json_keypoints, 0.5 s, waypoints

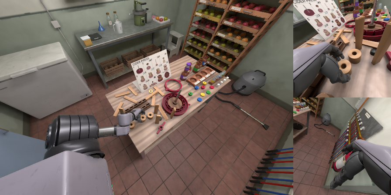R 423 -451 501, 0 0 -100, 100 0 0, 96, tips 15 -12 123, 26 105 124, 5 106 125, -16 106 122, -40 102 103. L 300 387 44, 32 -22 -92, -56 -83 0, 55, tips 15 -12 124, 24 -82 125, 5 -82 125, -11 -40 66, -27 -38 60. Base. Head 65 54. Camera 190 66 789, 24 53 -81, 91 -42 0
{"right": {"points": [423.3, -451.1, 621.3, 365.3, -451.1, 501.3, 481.3, -451.1, 501.3], "thumb": [15.0, -12.1, 123.1], "index": [25.9, 105.4, 124.4], "middle": [5.0, 106.3, 125.3], "ring": [-16.1, 106.2, 121.7], "little": [-39.7, 102.0, 103.2]}, "left": {"points": [261.3, 413.1, 154.7, 279.0, 355.8, 44.2, 320.9, 418.2, 44.1], "thumb": [15.5, -12.0, 124.2], "index": [23.7, -81.9, 125.3], "middle": [5.0, -82.4, 125.5], "ring": [-11.3, -40.3, 65.6], "little": [-27.1, -37.9, 59.6]}, "base": [0.0, 0.0, 0.000], "head": [1.142, 0.946]}

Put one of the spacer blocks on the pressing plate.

{"left": {"points": [261.1, 413.1, 141.3, 285.4, 365.3, 30.8, 314.5, 408.6, 30.8], "thumb": [15.3, -19.9, 124.2], "index": [23.3, -74.8, 125.3], "middle": [5.0, -75.0, 124.5], "ring": [-11.5, -40.2, 65.1], "little": [-27.4, -38.1, 59.1]}}
